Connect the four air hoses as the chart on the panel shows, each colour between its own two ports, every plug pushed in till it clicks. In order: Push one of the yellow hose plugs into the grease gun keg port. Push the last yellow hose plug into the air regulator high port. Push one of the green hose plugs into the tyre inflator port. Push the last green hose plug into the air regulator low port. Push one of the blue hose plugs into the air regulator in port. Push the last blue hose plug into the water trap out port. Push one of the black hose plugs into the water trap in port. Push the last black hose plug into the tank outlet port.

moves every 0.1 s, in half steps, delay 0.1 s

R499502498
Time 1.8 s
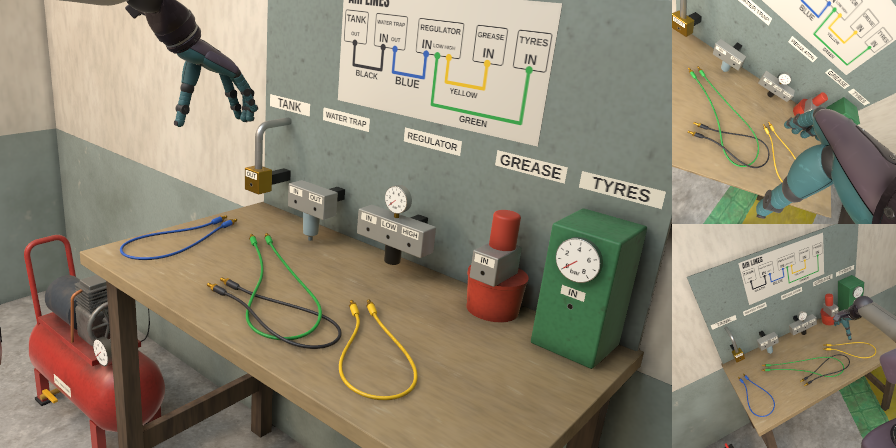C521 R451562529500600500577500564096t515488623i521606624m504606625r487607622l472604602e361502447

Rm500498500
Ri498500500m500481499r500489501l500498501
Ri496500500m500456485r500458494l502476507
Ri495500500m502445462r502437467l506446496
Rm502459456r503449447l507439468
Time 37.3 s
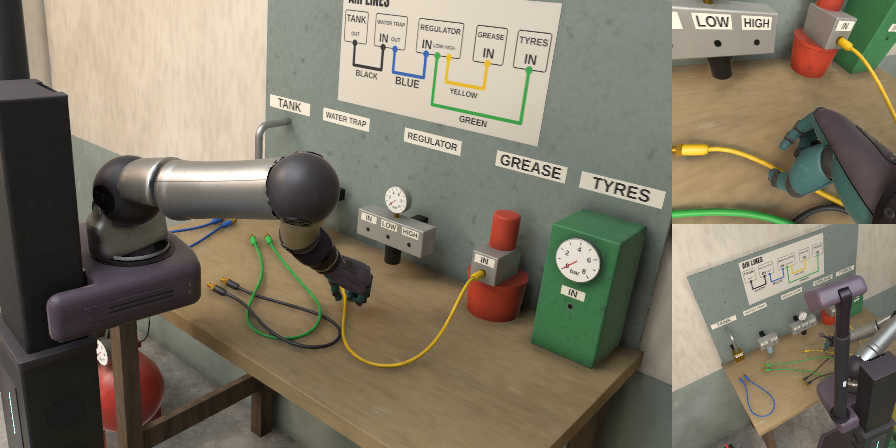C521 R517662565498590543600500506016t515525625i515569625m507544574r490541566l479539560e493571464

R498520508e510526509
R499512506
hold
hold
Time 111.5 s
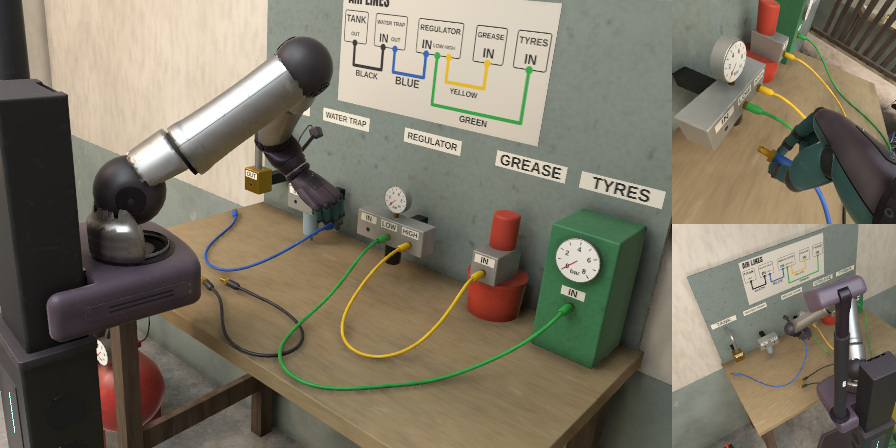C521 R508634597523594526574500432004t518532625i516558625m507545563r490543556l478542551e489539529

R543534519
R530528520
Rt499512497
hold
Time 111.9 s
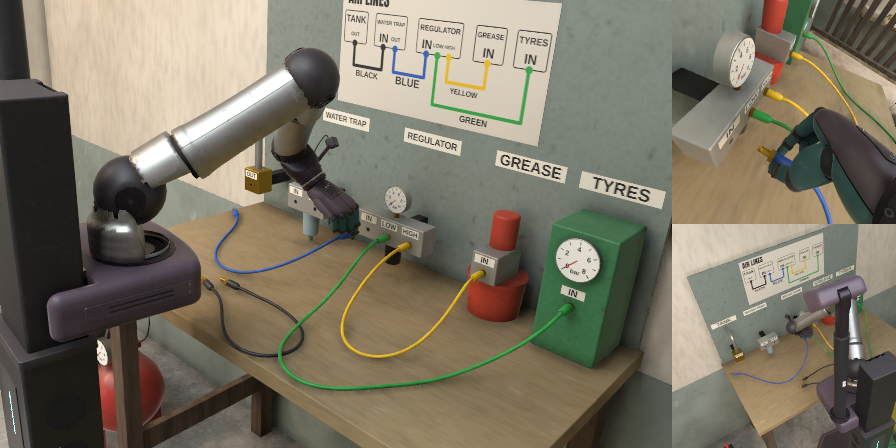C521 R516640599523594525573500432004t518532625i516558625m507545563r490543556l478542551e492544530

hold
R500498500
hold
hold
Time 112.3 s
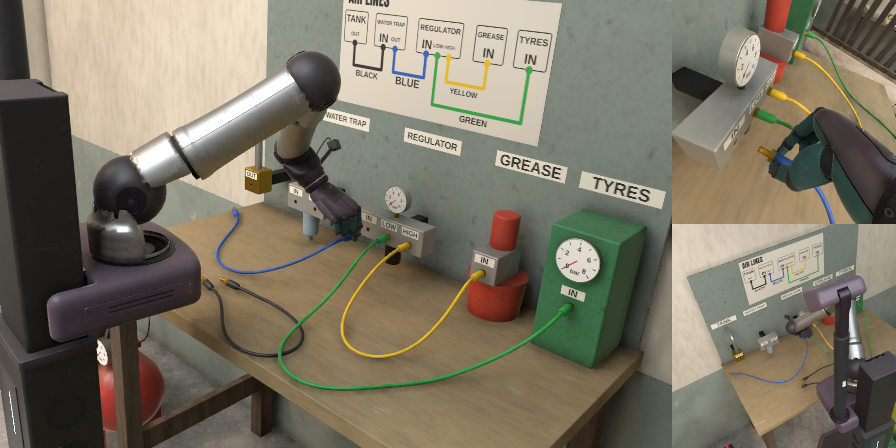C521 R517641600523594525573500432004t518532625i516558625m507545563r490543556l478542551e492545531

hold
R505498505500494500500
R512496511500486502500
R514494516498482501500
R514494516498482501500
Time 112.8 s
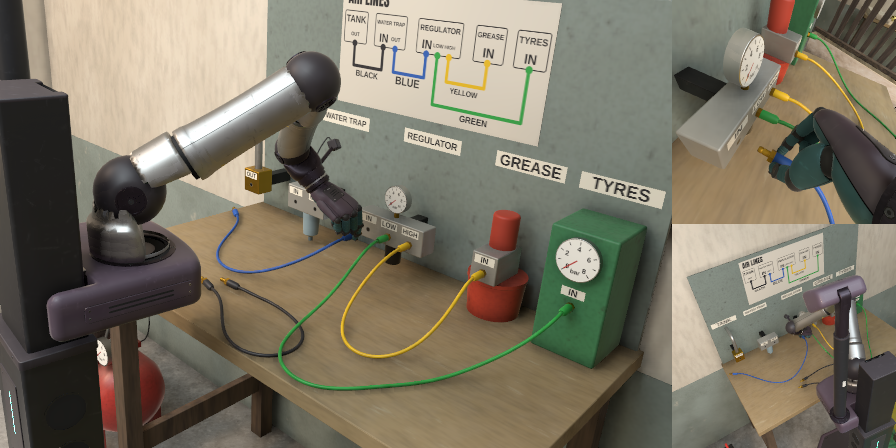C521 R518641601522594526576500435004t518532625i516558625m507545563r490543556l478542551e493545531

R510496511t499512496
hold
R502498500
hold
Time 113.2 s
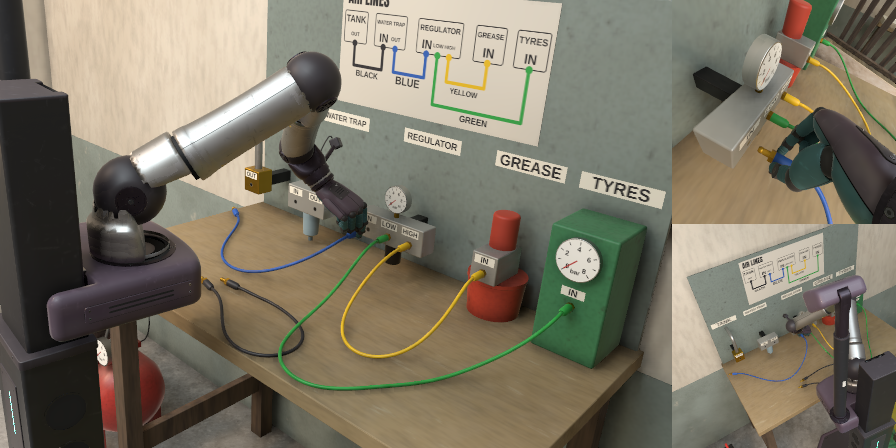C521 R519640603520594526580500440004t517532625i516558625m507545563r490543556l478542551e493545531

hold
hold
R505500503
R510500509
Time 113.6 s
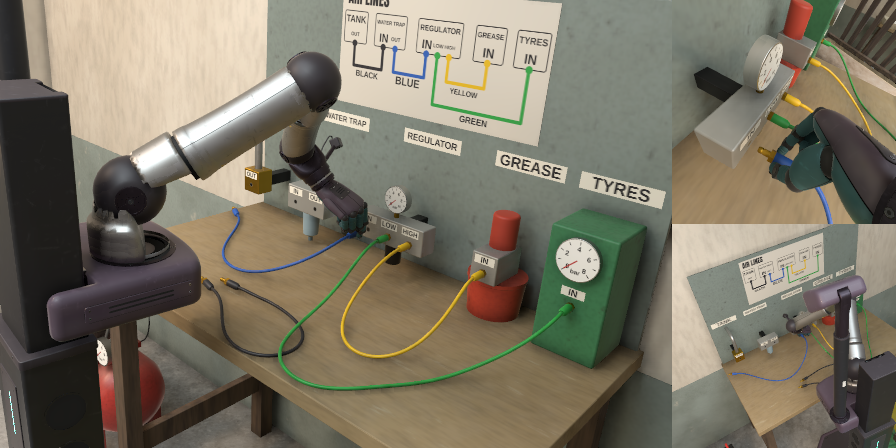C521 R519640603520594526580500440004t517532625i516558625m507545563r490543556l478542551e493545531

R512500511t498511497
R512500511
R510500509
R510498509
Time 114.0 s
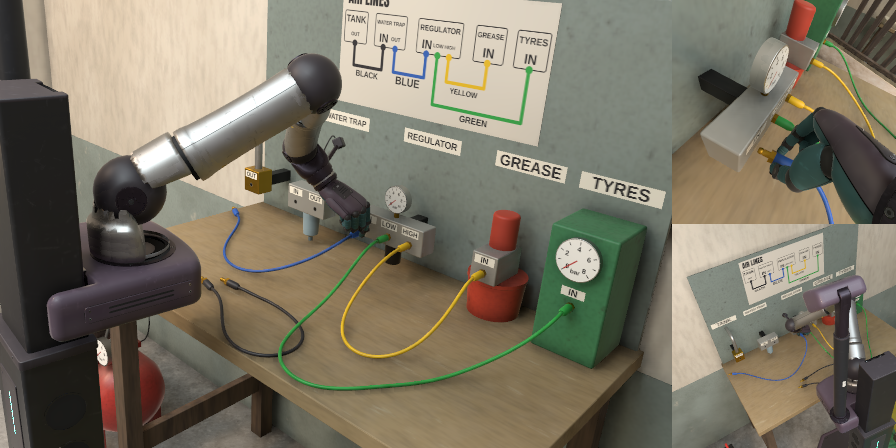C521 R521641605520594526580500440004t516532625i516558625m507545563r490543556l478542551e493546532

R510498511
R510498511
hold
Rt503514496i502486495
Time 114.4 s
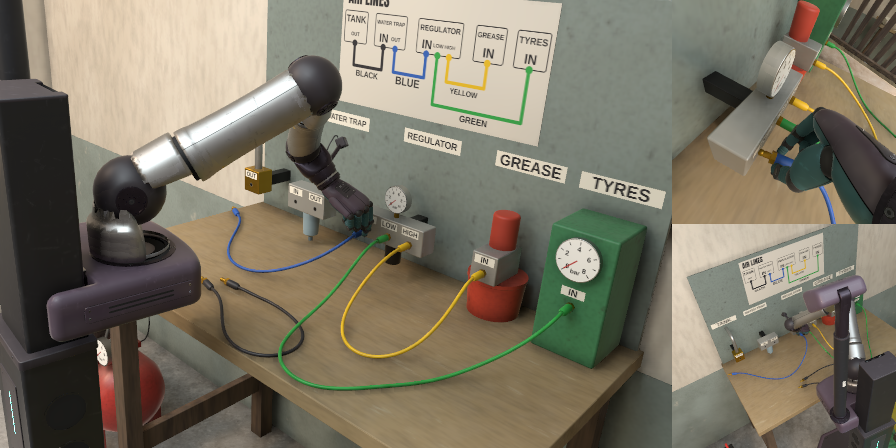C521 R523640607520595526580500440004t513533625i516558625m507545563r490543556l478542551e493547533

R503500505502498500500t505516495i503484494
Rt506518494i503482493
Rt507520493i504480491
Rt507522492i504477490
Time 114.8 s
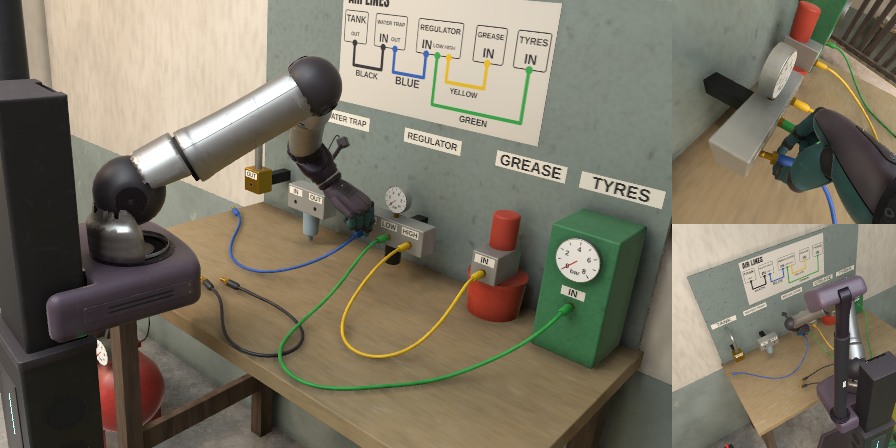C521 R523641607519595526580500440003t512533624i516558625m507545563r490543556l478542551e493547533

Rt507522492i504476490
hold
Rt507521492
hold
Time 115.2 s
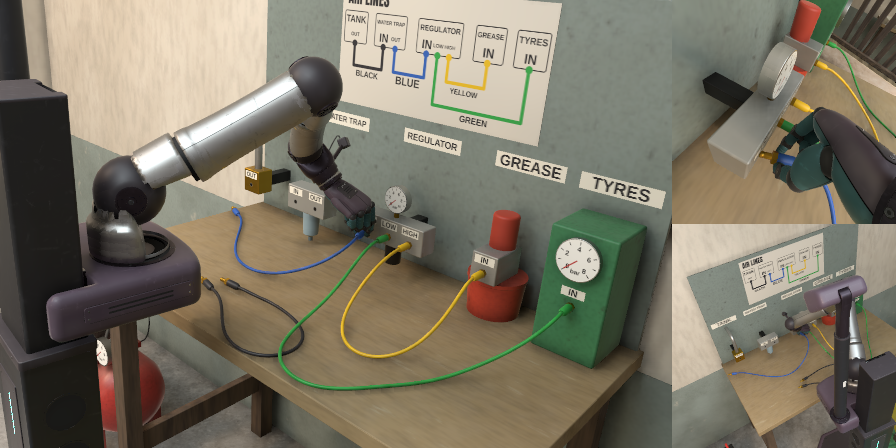C521 R523641607519595526580500440002t513535624i517559626m507545563r490543556l478542551e493547533

hold
R491498496t509521493i504476490
R483496487
R474496479
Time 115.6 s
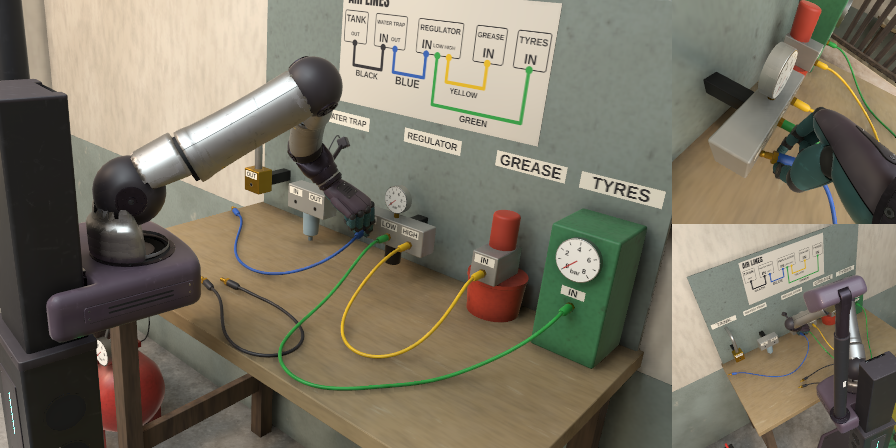C521 R523641607519594526580500440002t513534624i516559626m507545563r490543556l478542551e493547533

R472496470t505519493i504480491
R471498468t500513496i502487495e500490484
R472498470t498510497i501489496e500492484
R481498479
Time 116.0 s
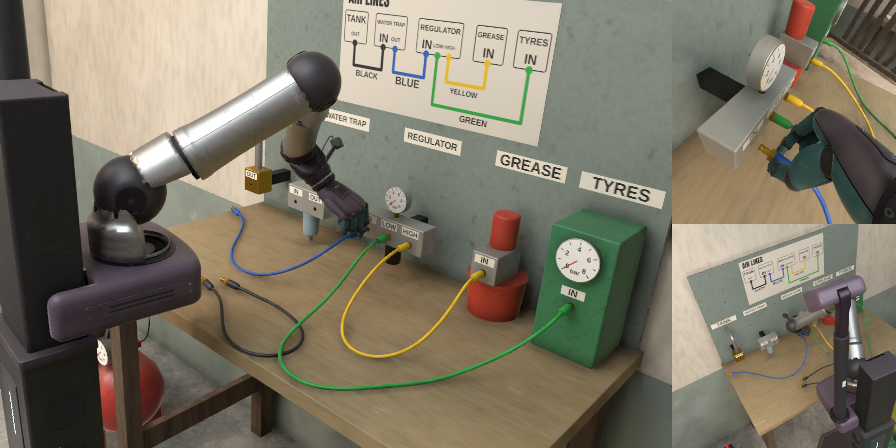C521 R519640603519594527581500441004t520533625i518558626m507545563r490543556l478542551e493545530

R487498486
hold
hold
hold
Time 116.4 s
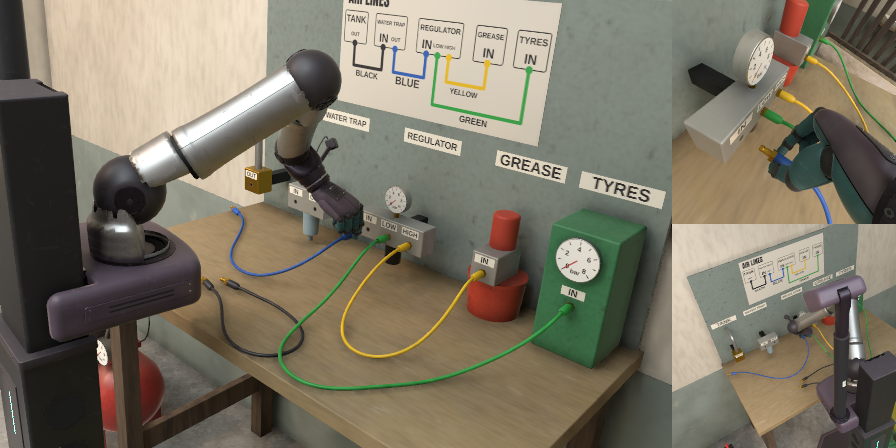C521 R517640601519594527581500441004t518533625i516558625m507545563r490543556l478542551e493544529

hold
hold
hold
hold
